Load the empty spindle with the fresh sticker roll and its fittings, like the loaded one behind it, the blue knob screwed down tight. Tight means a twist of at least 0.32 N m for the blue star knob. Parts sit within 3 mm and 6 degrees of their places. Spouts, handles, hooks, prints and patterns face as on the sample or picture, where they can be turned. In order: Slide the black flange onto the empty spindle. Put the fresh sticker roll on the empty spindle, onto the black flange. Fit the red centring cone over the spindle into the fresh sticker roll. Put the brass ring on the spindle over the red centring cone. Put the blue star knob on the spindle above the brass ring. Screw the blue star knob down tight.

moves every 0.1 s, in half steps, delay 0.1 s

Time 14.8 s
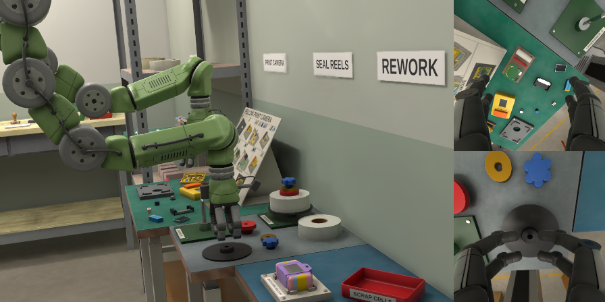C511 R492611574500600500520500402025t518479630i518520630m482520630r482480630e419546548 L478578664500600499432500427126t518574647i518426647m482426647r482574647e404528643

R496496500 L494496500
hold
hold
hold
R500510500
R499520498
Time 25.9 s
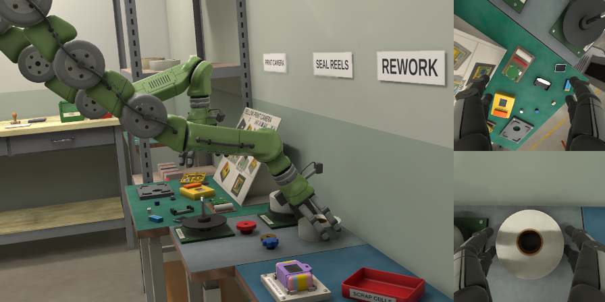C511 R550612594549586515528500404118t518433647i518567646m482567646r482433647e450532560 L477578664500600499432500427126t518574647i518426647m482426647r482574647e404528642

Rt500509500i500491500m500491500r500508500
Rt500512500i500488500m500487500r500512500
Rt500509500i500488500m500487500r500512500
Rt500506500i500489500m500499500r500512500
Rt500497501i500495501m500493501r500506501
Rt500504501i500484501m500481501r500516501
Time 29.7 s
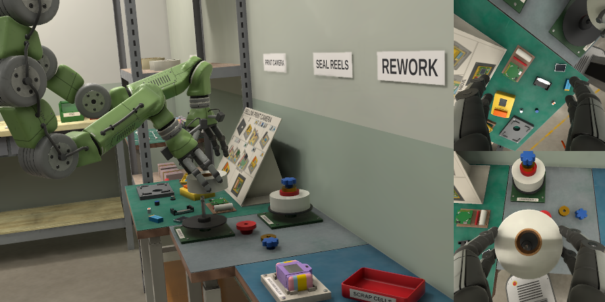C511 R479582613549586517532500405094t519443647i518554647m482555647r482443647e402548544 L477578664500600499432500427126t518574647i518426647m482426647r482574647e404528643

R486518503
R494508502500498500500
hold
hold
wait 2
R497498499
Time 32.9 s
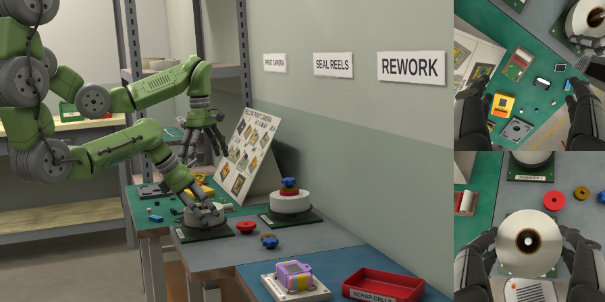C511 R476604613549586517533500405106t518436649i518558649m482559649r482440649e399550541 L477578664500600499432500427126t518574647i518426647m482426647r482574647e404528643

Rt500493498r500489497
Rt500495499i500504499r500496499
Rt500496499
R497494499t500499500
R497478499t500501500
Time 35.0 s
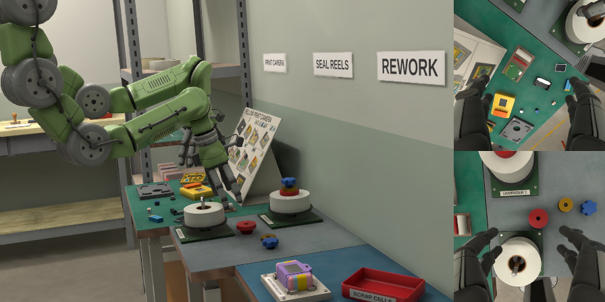C511 R496595609522597508521503402098t518442646i518556647m482556647r482444647e420544558 L477578664500600499432500427126t518574647i518426647m482426647r482574647e404528643

R537558490492512529500t500507500i500489500m500489500r500511500
R515550494493510522500t500508500i500488500m500488500r500512500
R499530498t500508500i500488500m500488500r500512500
R496508500499502503500t500509500i500495500m500495500r500505500
Rt500509500i500496500m500495500r500504500
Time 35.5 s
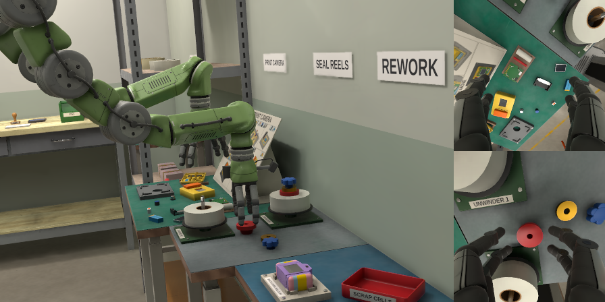C511 R505607607499600500511500401068t518454646i518538647m482538647r482462647e439536566 L477578664500600499432500427126t518574647i518426647m482426647r482574647e404529642

Rt500510500
Rt500502500i500494499m500494499r500506499
Rt500507499i500486497m500486497r500514497
R500500500t500501500i500499500m500499500r500501500
R500508500t500502500i500504501m500504501r500496501
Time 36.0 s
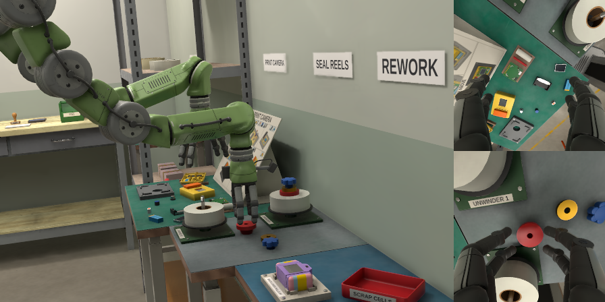C511 R505607607500600500511500401044t518466646i518527645m482526645r482473645e439536566 L477578664500600499432500427126t518574647i518426647m482426647r482574647e404528643

R499516498m500507501
R497520499
R497518499
R497512499
hold
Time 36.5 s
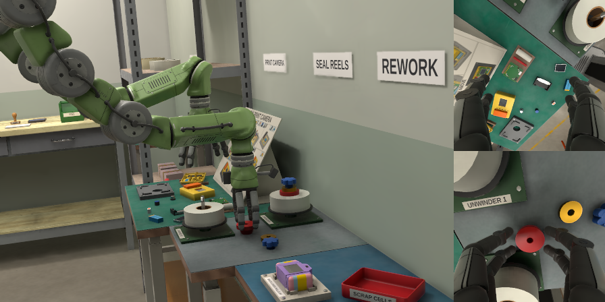C511 R505612607500600500511500401050t518466646i518533647m482533646r482467647e440536567 L477578664500600499432500427126t518574647i518426647m482426647r482574647e404528643

hold
hold
Rt500505500i500494500m500495500r500506500
Rt500511500i500489500m500489500r500511500
Rt500512500i500488500m500488500r500512500
Ri500493500m500492500r500507500
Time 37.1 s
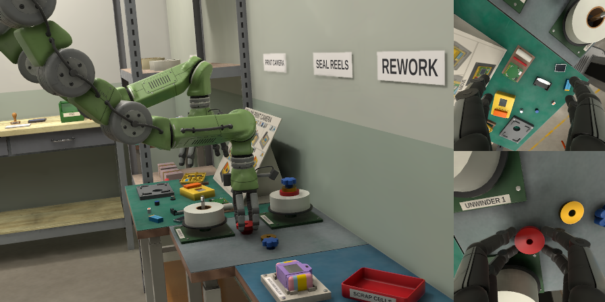C511 R505612607500600500511500401035t518475647i518525647m482527647r482474647e440536567 L477578664500600499432500427126t518574647i518426647m482426647r482574647e404528643

Rt500501499i500496498m500495498r500505498
Rt500504498i500490496m500489496r500511496
Rt500507497i500486495m500485495r500515495
Rt500508497i500488496m500487496
Rm500487496r500515495
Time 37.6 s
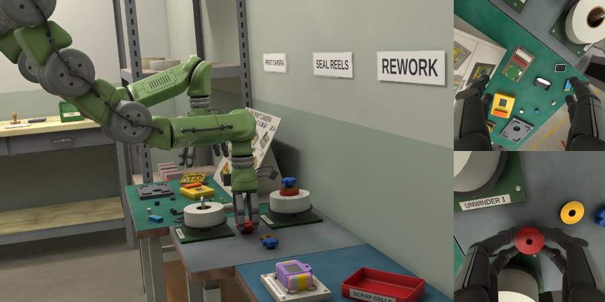C511 R505612607500600500511500401033t518475646i518524646m482526646r482474647e440536567 L477578664500600499432500427126t518574647i518426647m482426647r482574647e404528643

Ri500488496
Rt500508498m500486496r500515495
Ri500487496r500516495
Rm500485496
R497488499500502500500i500486496
R497468499500508500500
R494442500500514500500
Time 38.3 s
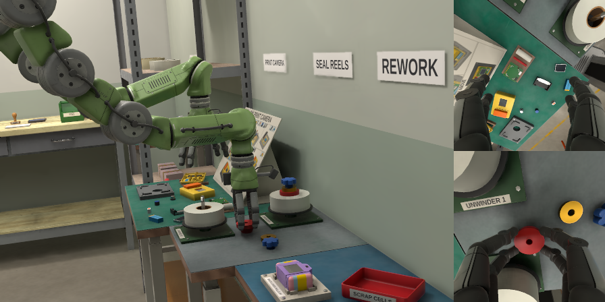C511 R505611607500600500510500401032t519475646i518524646m482526646r482474646e440536567 L477578664500600499432500427126t518574647i518426647m482426647r482574647e404528643

R488418502500522500500
R474406505500526500500
R455406510500528500500
R434418516498528501500
R416434521499528503500
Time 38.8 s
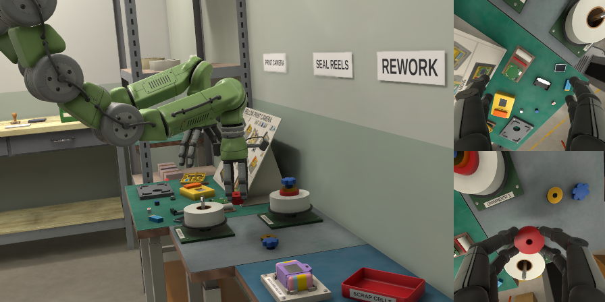C511 R499590608501600501489501401032t519475646i518524646m482526646r482474646e435536565 L477578664500600499432500427126t518574647i518426647m482426647r482574647e404528643

R408456522499526503500
R410476521499524503500
R428496518499522503500
R455514510499516503500
R478522504501510502500
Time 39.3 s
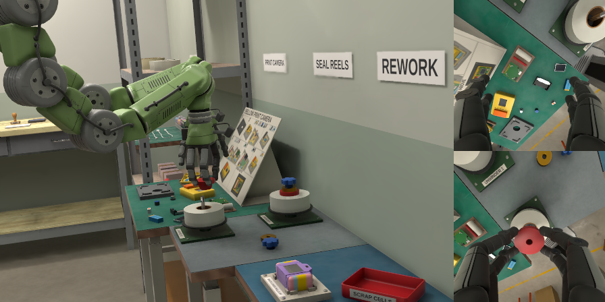C511 R479583613500600500468500405032t519475646i518524646m482526646r482474646e424539563 L477578664500600499432500427126t518574647i518426647m482426647r482574647e404528643

hold
hold
hold
hold
R497500499
R497502499
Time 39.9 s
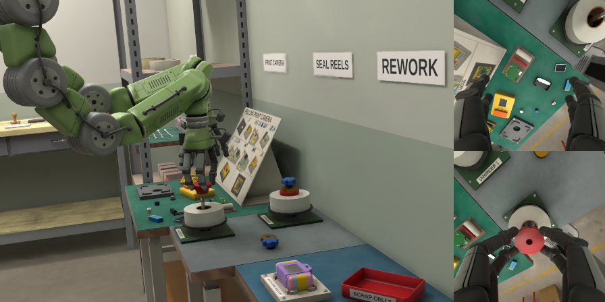C511 R477585614500600501466501406032t519475646i518524646m482526646r482474646e422540562 L477578664500600499432500427126t518574647i518426647m482426647r482574647e404528643

R497504497
R497504497
R497506499
R498506501
R497508499
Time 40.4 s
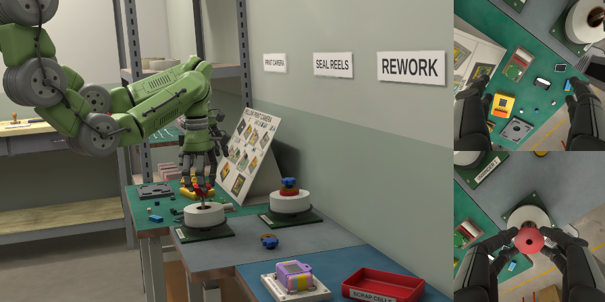C511 R477587613500600501466500406032t519475646i518524646m482526646r482474646e422541562 L477578664500600499432500427126t518574647i518426647m482426647r482574647e404528643

R497508499
R497508499
hold
hold
hold
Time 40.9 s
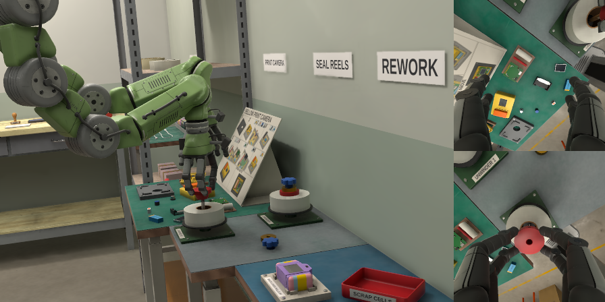C511 R477589613499600501466500406032t519475646i518524646m482526646r482474646e421541562 L477578664500600499432500427126t518574647i518426647m482426647r482574647e404528643

R497514499
R497530499
R497540499
R498540501
R497530499
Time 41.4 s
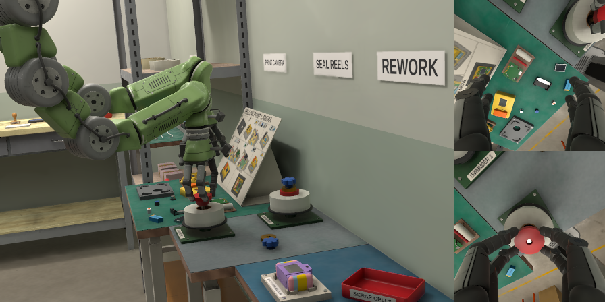C511 R477595613499600500466500406032t519475646i518524646m482526646r482474646e421543561 L477578664500600499432500427126t518574647i518426647m482426647r482574647e404528643

R497516499
hold
R497500499t499509497i501487496m501485495r501516495
hold
hold
Rt500504499i500493498m500492498r500508498
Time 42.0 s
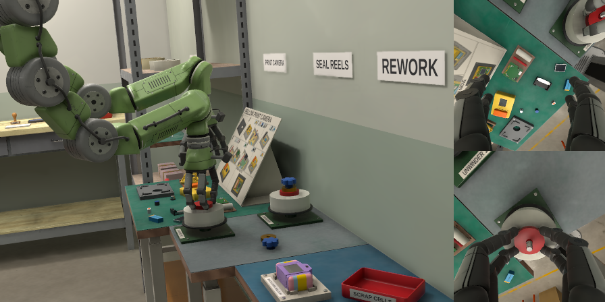C511 R477598613500600501466501406033t518475646i518524646m482526646r482474646e420543561 L477578664500600499432500427126t518574647i518426647m482426647r482574647e404528643

R499494498t501500500i500499500m500500501r500500501
R503480497t500499500i500501500m500501500r500499500
R512468491t500499500i500501500m500501500r500499500
R535472479499510498500t500498500i500502500m500502500r500499500
R561486462499522498500t500497500i500503500m500502500r500499500
R577504454500542500500t500495500i500507500m500505499r500498498
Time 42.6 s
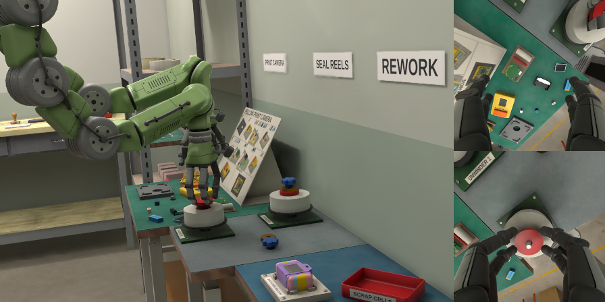C511 R480594612500600501464501407036t518473646i518526646m482529647r482468648e422542561 L477578664500600499432500427126t518574647i518426647m482426647r482574647e404528643

R578518452500560500500t500495500m500504499
R575524455498570501500m500503500r500498499
R571524456500572500500i500502500r500499500
R570524459499572498500r500500501
R569528457499572498500
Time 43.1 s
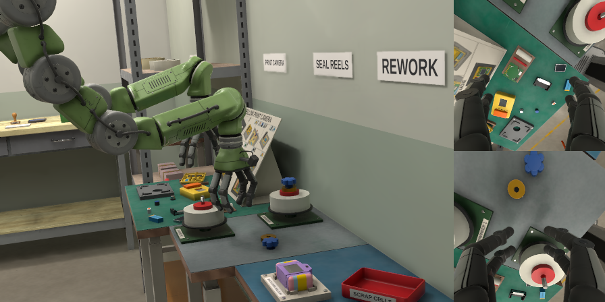C511 R500598600499600500423499436049t519467646i518532646m482533646r482467646e433540561 L477578664500600499432500427126t518574647i518426647m482426647r482574647e404528643

R568534460499572498500
R563538462499568498500
R545540472499542498500
R524540485499516498500
R508524493
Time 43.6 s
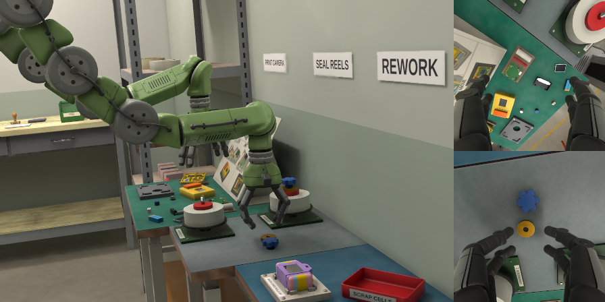C511 R517608591499600500401499488049t519467646i518533646m482533646r482467647e446534561 L477578664500600499432500427126t518574647i518426647m482426647r482574647e404528643

R499506498
hold
hold
hold
hold
